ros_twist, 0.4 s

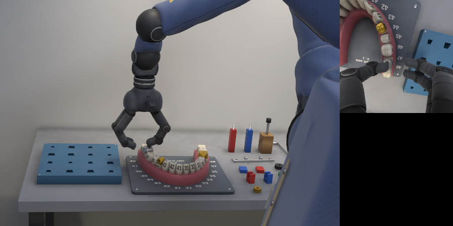R 577 -565 874, 1 -1 -100, 82 57 0, 33, tips 0 -29 159, 15 27 160, -15 27 161. Base. Camera 94 777 1420, 27 -92 -30, -95 -31 7

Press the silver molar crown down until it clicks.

twist: {linear: {x: -0.002, y: -0.001, z: -0.028}, angular: {x: 0.00, y: 0.00, z: 0.00}}
gripper: {position: 0.033}
thumb: {thumb_x: 0.000, thumb_y: 0.000, thumb_z: 0.000}
index: {index_x: 0.000, index_y: 0.000, index_z: 0.000}
middle: {middle_x: 0.000, middle_y: 0.000, middle_z: 0.000}
cmd_vel: {linear: {x: 0.000, y: 0.000}, angular: {z: 0.000}}
